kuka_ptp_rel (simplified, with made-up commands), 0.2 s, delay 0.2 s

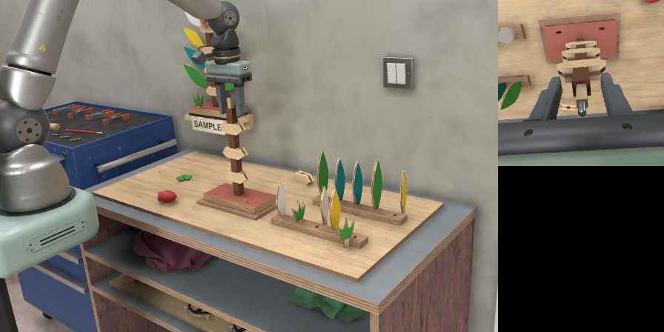R joints 8 23 -11 103 5 55 -21, 516 -138 266, 0 0 -100, 0 100 0, 46. Torso joints 558. Base. Camera -467 -1065 593, 70 63 -33, 65 -76 -8

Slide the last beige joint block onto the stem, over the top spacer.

PTP_REL {A1 -0.48, A2 3.68, A3 -1.39, A4 -5.75, A5 1.00, A6 4.27, A7 6.94}
